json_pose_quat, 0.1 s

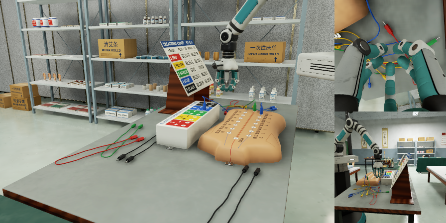R 554 265 136, -1 0 -100, 83 -56 -1, 26, tips 0 -21 147, 20 -6 147, 13 17 146, -12 17 147, -20 -6 147. Base. Camera -628 981 395, 91 -31 -27, -32 -95 -1
{"arm": {"position": [0.554, 0.265, 0.136], "rotation": [0.001, -0.883, -0.470, 0.005], "gripper": 0.026, "thumb": [0.000, -0.021, 0.147], "index": [0.020, -0.006, 0.147], "middle": [0.013, 0.017, 0.146], "ring": [-0.012, 0.017, 0.147], "little": [-0.020, -0.006, 0.147]}, "base": [0.000, 0.000, 0.000]}

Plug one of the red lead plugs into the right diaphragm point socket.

{"arm": {"position": [0.555, 0.265, 0.086], "rotation": [0.001, -0.885, -0.465, 0.001], "thumb": [0.000, -0.021, 0.146], "middle": [0.013, 0.018, 0.146], "ring": [-0.012, 0.018, 0.147], "little": [-0.019, -0.006, 0.147]}}
